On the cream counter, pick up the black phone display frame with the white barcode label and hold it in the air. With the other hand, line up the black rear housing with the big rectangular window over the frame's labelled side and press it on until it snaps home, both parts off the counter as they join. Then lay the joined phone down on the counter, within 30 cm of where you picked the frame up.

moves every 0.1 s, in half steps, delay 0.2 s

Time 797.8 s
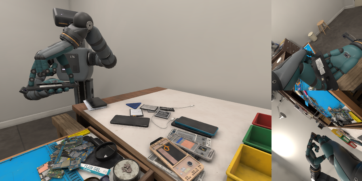C514 R426508369531414458555552434029t555604575i527643597m504652603r482646597l460624584e348552443 L433519362497600501582502558071t515511623i515395623m506456574r490460566l479461560e466502429

Rr500494506 Li501515504
hold
Ri500499502r500494506l500494506 Lt500494501
L501530504
Rt501498503i500498503m501501498 L501532504503500497500t499494502
Rm501501498r501495506l501495506 L501532504506500492500
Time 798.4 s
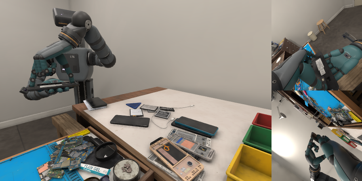C514 R426508369530414458555552435029t555604575i526643597m504653603r482644598l460622585e348552443 L433519361498600502581501558071t516512622i515397625m506456574r490460566l479461560e465502429

Ri500498502m501501497 L501530506t499493502
Rm501501497 L504528507502500500500
Rm501500497r501495505 L506528507500500502500t499492501
Rr501496504
Ri500498502m500500498r501495505 L501528506
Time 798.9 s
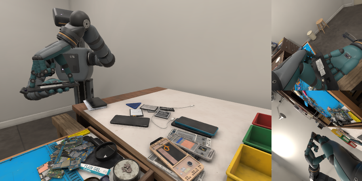C514 R426508369530415458556552435029t555604574i526643597m504653603r482645598l460622586e348552443 L432519361499600502582500558071t515514622i515399625m506456574r490460566l479461560e465501429

Rm500500501r501494506l501494506
Rm500498503 Lt499493502
R499474504i500498503m500499502l501494505
R499476504m500501500 L501524506i502513503
R497478505t501497503 L501518504
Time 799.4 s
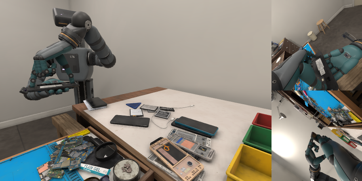C514 R426508369530414458555552435029t555604574i527644596m505652603r482645597l460623585e348552443 L432519361498600502582501558071t515513622i515398625m506456574r490460566l479461560e465502429

R497480503i500498502r501494507l501496505 L501514504502500500500
R497484503i500499501 L501512506
R497488503t501499503i500499501l501496505 L503510505t499493501
R497492503t502498502i500499502 L501506506
R497494503t501499501 L499504504t499494501
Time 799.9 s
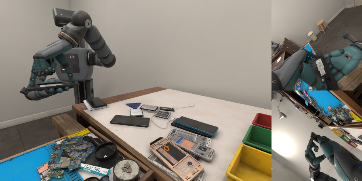C514 R426507369529414459556550434030t554603575i527643597m505654602r483644598l460622586e349552444 L433518361498600502581501558070t515513622i516399625m506456574r490460566l479461560e465501429

R497496505t501499501i500500499 L499502502
R497500505 L499500504i500507501
R499502502t501499500i500501498l500498502 L501496504
Rt501500500 L500490502i499502500
Rt503499499r500497502 L499482502i499499499
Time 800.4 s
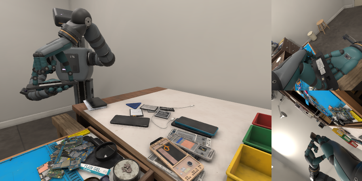C514 R426508369529413460556549433031t556602576i527642598m505654602r483642601l461620589e349553444 L433517362498600503581500558061t515508623i516408627m506456574r490460566l479461560e464500428

Rt500501499r499501498l499502498 L497474503t500500501i499492498
Rt500501499r499504495l499503496 L497472503t501503500i500489498
Rt497502499r499505495l499503496 L497482505t501504500i500490498
Rt498501499
Rl500501499
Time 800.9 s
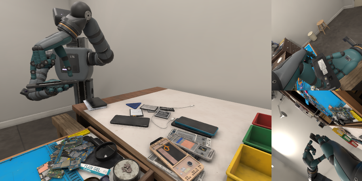C514 R426508369528413460557549433031t558603575i527643597m505654602r482643599l460621587e349553444 L433512361498600503581500558066t515508624i515399625m506456574r490460566l479461560e462495428

hold
Rt499501500
Rt501500500
Rt499500500
Rt500500501
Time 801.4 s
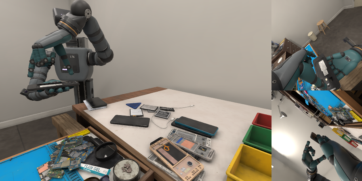C514 R426508369528413460556549433029t555604574i527643597m505654602r482645597l460623585e349553444 L433511361498600503581500558069t515511624i515396624m506456574r490460566l479461560e462495428

hold
hold
hold
hold
L497500505
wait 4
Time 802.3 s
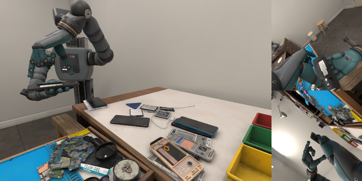C514 R426508369528413460556549433030t556604574i527643597m505654602r482645597l460623585e349553444 L433511361498600503581500558069t515511624i515396624m506456574r490460566l479461560e463496428

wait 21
Rt500500499
hold
hold
Rt501500500
Rt502500500
Rt501500501
Rt499500501
Rt499500501
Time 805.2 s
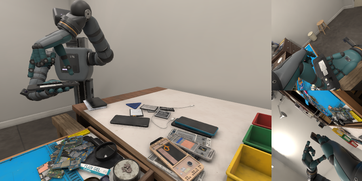C514 R426508369528413460556549433030t557604573i527643597m505654602r482645597l460623585e349553444 L433511361498600503581500558069t515511624i515396624m506456574r490460566l479461560e463496428

hold
Rt499500500
hold
hold
hold
Rt499500500
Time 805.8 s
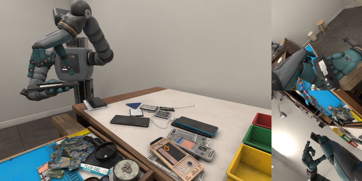C514 R426508369528413460556549433029t554604574i527643597m505654602r482645597l460623585e349553444 L433511361498600503581500558069t515511624i515396624m506456574r490460566l479461560e463496428

hold
Rt499501500
Lm500500503
Lt500501500i503499500m499498518
Rt501499500 Li506498500m499481539
Lt500501500i507498500m500449545
Lt500501500i505499500m501446530
Rt499500500 Lm501459509
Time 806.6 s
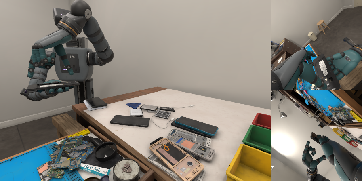C514 R426508369528413460556549433029t554604574i527643597m505654602r482645597l460623585e349553444 L433511361498600503581500558076t515511623i520395624m505446607r490460566l479461560e463496428

Rt500500501 Lm501482500
hold
Lt500497501i500501500m500499500
Rt501500500 L499500502500478498500t500492501i500505501m500504499
L499500502501446498500i500506501m500504500
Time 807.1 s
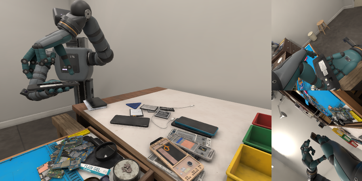C514 R426508369528413460556549433030t555604575i527643597m505654602r482645597l460623585e349553444 L433511361498600503581500558096t515512623i524394624m506394626r490460566l479461560e463496428

Rt501500500 L497498505501428498500i500506501m500505500e530520513
Rt501500500 L497498505501420498500t500498500i500502500m500502500
L497500503501418498500t500493501i500504500m500505500r500500499l500500499
L497500503501418498500t500499500i500499500m500501500r500500501l500501500
Rt499500500 L497498503501418498500t500502500i501500500m500502500r500500501
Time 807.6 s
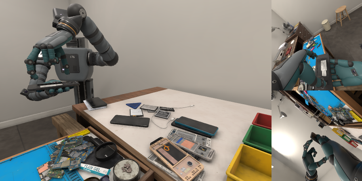C514 R426508369528413460557549433030t557603574i527643597m505654602r482645597l460623585e349553444 L433511362499600503543498590088t515504624i523402626m506400625r490460566l479461560e469500430

Rt498501500 L497498503500418498500i500499500l500500501
L497498503500420498500i500501500
L497498503501420498500
Rt501500500 L501504504499436496500
L507512511495470495500e495498497
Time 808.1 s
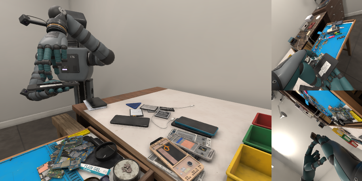C514 R426508369528413460556549433029t556604574i527643597m505654602r482645597l460623585e349553444 L433512362499600503459497591086t515504624i524403626m506403625r490460566l478461560e459496427

L509514512495494495500e515508504
Rt499500500
hold
Rt498501500 L497498503
hold
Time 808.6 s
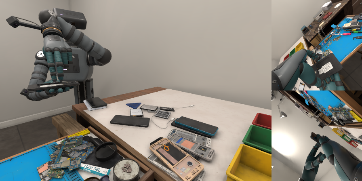C514 R426508369528413460556549433030t557603574i527643597m505654602r482645597l460623585e349553444 L435514363501600500441501581086t515504624i524403626m506403625r490460566l478461560e460497427

hold
Rt499500500
L499500502
Rt501500500 L499504502
L499510502
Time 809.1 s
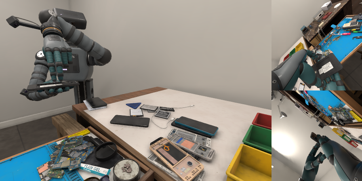C514 R426508369528413460556549433029t554604574i527643597m505654602r482645597l460623585e349553444 L435514363501600500441501581086t515504624i524403626m506403625r490460566l478461560e460497427

L497514503
Rt500500501 L497516503
L499518502
Rt501500500 L499516502502502500500
Rt499500500 L499512502
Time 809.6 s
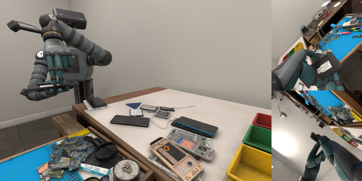C514 R426508369528413460556549433030t556604574i527643597m505654602r482645597l460623585e349553444 L435518363501600500441501581086t515504624i524403626m506403625r490460566l478461560e461500427

L499508502500500500500
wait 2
Rt499500500
hold
Rt501500500
Rt503499500 L498498500
Rt502500500
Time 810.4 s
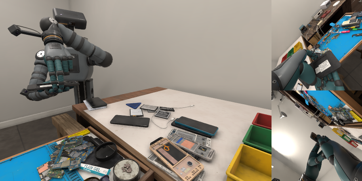C514 R426508369528413460556549433029t554604574i527643597m505654602r482645597l460623585e349553444 L435520363501600501442500581086t515504624i524403626m506403625r490460566l478461560e461501427

Rt499500501
Rt499500501
hold
Lt500497500i500502500m500503500
Lt500492500i500508500m500509500
Rt499501500 Lt500489500i500511500m500512500
Rm499501499 Lt500489500i500511500m500503500
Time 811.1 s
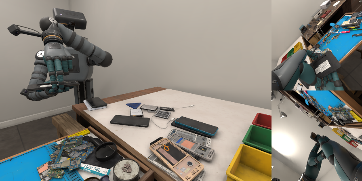C514 R426508369528413460556549433030t556604575i527643597m505654602r482645597l460623585e349553444 L435520363501600501442500581082t515502625i524405626m506405625r490460566l478461560e461501427

Rt500500499m499501499 Lt500499500i500499500
Rt501500500m500499500 Lt500492500i500502500m500502500r500500498l501500498
Rt501500500m500498501 Lt501484500i499506500m500507499r500500497l501500497
Rm500499501 Lt501480499i499510500m500510499
Lr500500497l501500497
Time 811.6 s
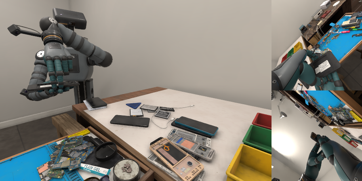C514 R426508369528413460556549433030t555604574i527643597m504655601r482645597l460623585e349553444 L435520363501600501442500581071t515496624i524410626m506409625r490460566l479461560e461501427

Lt501479499i499512500m500511499r500500497
Rt501500500m500499502 Lr500500497l500500498
Rm500499501 Lr500500497l500500498
Rm500498501 Ll500500498
Rt499500500m500495505 L497498503r500499497l500499498
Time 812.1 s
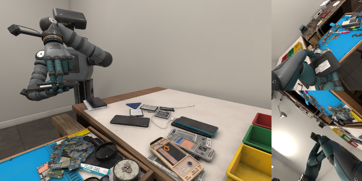C514 R426508369528413460556549433030t557604574i527643597m504654601r482645597l460623585e349553444 L435520363501600501442500581069t515495625i523411625m507411625r491460561l479461555e461501427

Rm500499500 L497494503
Rm500501498 L499490504
R497494505m500502496 L499488504r499499498l500499499
Rm500503495 L499486502
hold
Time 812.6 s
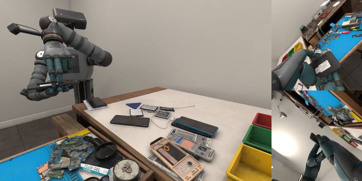C514 R426508369529413460556549434028t556604574i527643597m504650606r482645598l460623585e349553444 L435518363502600501442500581069t515495625i523411625m507411625r491459557l479460552e461500427

Rm500503496 L497494503r500498499l500499499
hold
Rm500500499
L499496502
Rm500500499 L499486502
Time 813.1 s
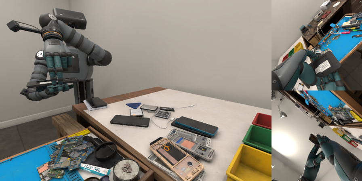C514 R426508369528413460557549433028t556604574i527643597m504651606r482645598l460623585e349553444 L435517363501600501442500581069t515495625i523411625m507411625r490457556l478458551e461499427

Rm500505494 L501476504
L512472514e509478504
Rm500505494 L526476522e528478512
L541486533500502500500e551482525
L551498541500504500500e566488535
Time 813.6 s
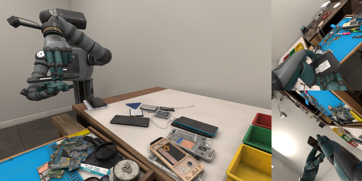C514 R426508369528413460557549433028t556604574i527643597m504650606r482645598l460623585e349553444 L437512364502600500442501581069t515495625i523411625m507411625r490457556l478458551e464495428

L556504546e570490543
L558506545500502500500e567490547
L559508547500504500500e567490556
L562510551500504502500e564496561
L564510550500504502500
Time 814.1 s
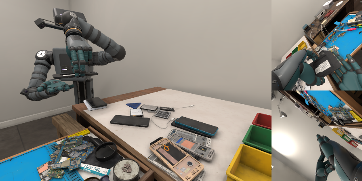C514 R426508369528413460557549433028t556604574i527643597m504650606r482645598l460623585e349553444 L452513375502600500444501583069t515495625i523411625m507411625r490457556l478458551e483492442

L566512552
L569514553500504500500
L569512555
L571514557500504500500
L574514558
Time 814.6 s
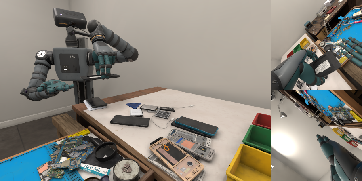C514 R426508369528413460557549433028t556604574i527643597m504650606r482645598l460623585e349553444 L469516388500600499447501585069t515495625i523411625m507411625r490457556l478458551e496495457

L576514560502504500500
L576516560502504500500
L576516560500504500500
L576514560500504500500
L576516558500504500500
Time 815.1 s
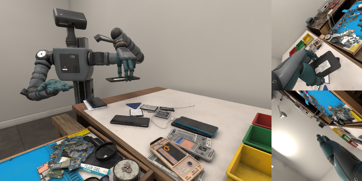C514 R426508369528413460557549433028t556604574i527643597m504650606r482645598l460623585e349553444 L493521406500600500450500587069t515495625i523411625m507411625r490457556l478458551e505499488

L576516558
L574518558500504500500
L571518557
L571518555498504500500e488510550
L571518555
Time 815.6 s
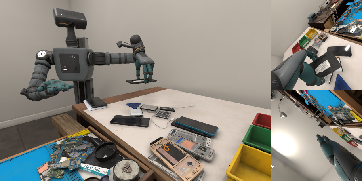C514 R426508369528413460557549433028t556604574i527643597m504650606r482645598l460623585e349553444 L512526420500600500453500589069t515495625i523411625m507411625r490457556l478458551e503499506

L569520553500504500500
L567522554
L566524552500502500500
L564524550500504500500
L561528547
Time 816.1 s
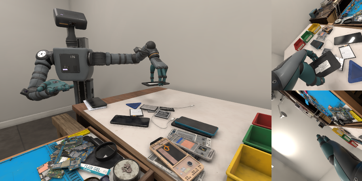C514 R426508369528413460557549433028t556604574i527643597m504650606r482645598l460623585e349553444 L532532435499600499456500590069t515495625i523411625m507411625r490457556l478458551e499501518

L556534546500502498500
L546544538500502498500
L534554529500502500500e501518496
L516558517e501520496
L503556505
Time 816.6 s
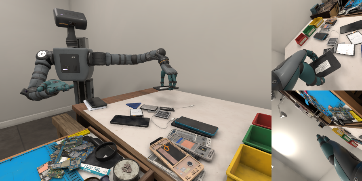C514 R426508369528413460557549433028t556604574i527643597m504650606r482645598l460623585e349553444 L549542448499600499459500591069t515495625i523411625m507411625r490457556l478458551e498503520

L499548502
L496540501t500478499i500511500m499510500
L496532501
L497524503
L499518502
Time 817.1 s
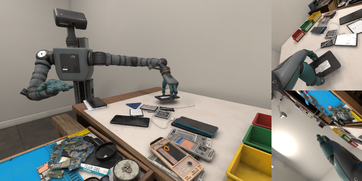C514 R426508369528413460556549433028t556604574i527643597m504650606r482645598l460623585e349553444 L551558449498600499459500591069t515495625i524411625m506411625r490457556l478458551e498507520

L498514500
L498510500
Rm500503496 L498508500
hold
hold
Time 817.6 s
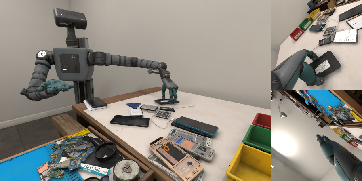C514 R426508369528413460557549433028t556604574i527643597m504650606r482645598l460623585e349553444 L551562449499600499459501591069t514495625i524411625m506411625r490457556l478458551e498508520

hold
Lt501489500i500505500m500505500
Lt500499500i500499500m500500501
Lt500501500m500499500
L497504505t500501500i500498500m500498500
Lt500501500i500497500m500496500
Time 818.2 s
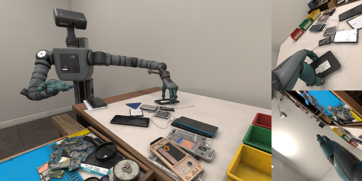C514 R426508369528413460557549433028t556604574i527643597m504650606r482645598l460623585e349553444 L551562449499600498459501591071t515497624i524411625m506412625r490457556l478458551e498508520

L497504503t500502500i500497500m500496500
Lt500506500i500495500m500492501r500502504l500501503
Lt500506500m500491501
Lt500505500m500491501r500502507l501502506
Lt501500500m500491500r500500504l500501503
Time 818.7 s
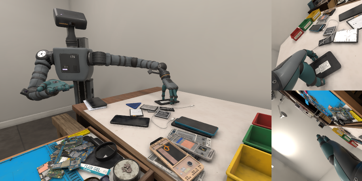C514 R426508369528413460557549433028t556604574i527643597m504650606r482645598l460623585e349553444 L551563449499600499459501591077t515500625i524407626m506409625r490457557l478458552e498508520

Lm500492500r500500504l500500503
Lt500498500m501494500l500500502
Lr500500502
hold
Lm500498501r500501501l501500501
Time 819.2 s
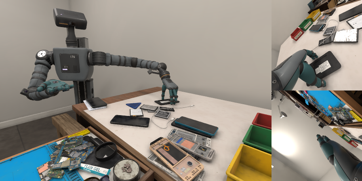C514 R426508369528413460557549433028t556604574i527643597m504650606r482645598l460623585e349553444 L551563449499600498459501591085t515503624i524404626m506401625r490459565l478460558e498508520

L497500503r500501501
L497492503m500499501
L497480503l500501501
L496464501m500502500
L497452503m500503500
L499440502m500503499
L498430500
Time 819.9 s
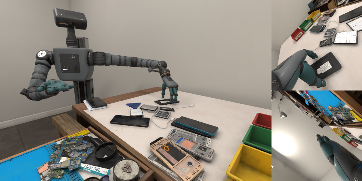C514 R426508369528413460556549433028t556604574i527643597m504650606r482645598l460623585e349553444 L551559449499600499459500591085t515503624i524404626m506400626r490460566l479461560e498507520

L496424501
L497430503
L499446502
L498466500
L498484500
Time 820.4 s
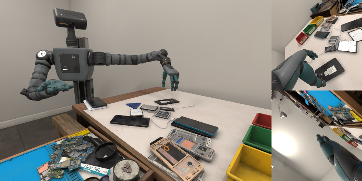C514 R426508369528413460557549433028t556604574i527643597m504650606r482645598l460623585e349553444 L551540450499600499459500591084t515503624i524404626m506403625r490460566l479461560e499503520

hold
hold
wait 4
L498500500
hold
hold
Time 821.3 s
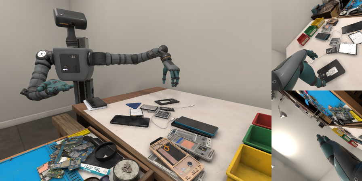C514 R426508369528413460557549433028t556604574i527643597m504650606r482645598l460623585e349553444 L551536449498600499459500591084t515503624i524404626m506403625r490460566l479461560e499502519

hold
hold
hold
hold
hold
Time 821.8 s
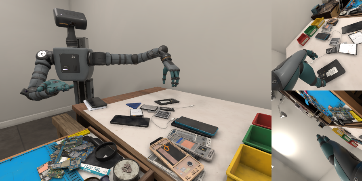C514 R426508369528413460557549433028t556604574i527643597m504650606r482645598l460623585e349553444 L551536449498600499459500591084t515503624i524404626m506403625r490460566l479461560e499502518

hold
hold
hold
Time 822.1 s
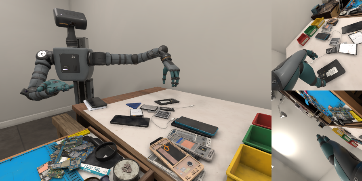C514 R426508369528413460557549433028t556604574i527643597m504650606r482645598l460623585e349553444 L551536449498600499459500591084t515503624i524404626m506403625r490460566l479461560e499502518

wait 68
Rm500500499
hold
Rm500500499
Rm500505494
hold
hold
hold
hold
hold
hold
hold
hold
hold
hold
hold
hold
hold
hold
hold
hold
hold
hold
hold
Rm500500499
hold
Rm500500499
Rm500505494
hold
hold
hold
hold
hold
hold
hold
hold
hold
hold
hold
hold
hold
hold
hold
hold
hold
hold
hold
hold
hold
hold
hold
hold
hold
Rm500500499
hold
Rm500500499
Rm500505494
done
